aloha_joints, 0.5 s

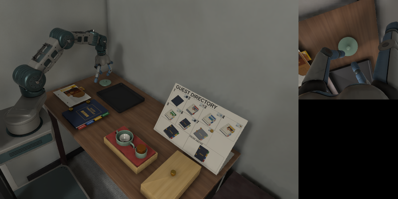R joints -52 37 50 64 -3 60 77, 670 279 880, 10 5 -99, 51 -86 0, 33, tips 0 -26 157, 124 0 138, 0 25 157, -124 0 138. Torso joints 568. Base. Camera -27 -922 1651, 57 58 -59, 75 -66 7
[-0.909, 0.648, 0.864, 1.122, -0.053, 1.041, 1.348, 0.20, 0.000, -0.026, 0.157, 0.124, 0.000, 0.138, 0.000, 0.025, 0.157, -0.124, 0.000, 0.138, 0.568, 0.000, 0.000, 0.000]

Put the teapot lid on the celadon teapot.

[-0.853, 0.552, 0.948, 0.995, -0.048, 1.115, 1.393, 0.20, 0.000, -0.026, 0.157, 0.124, 0.000, 0.138, 0.000, 0.026, 0.157, -0.123, 0.000, 0.139, 0.568, 0.000, 0.000, 0.000]
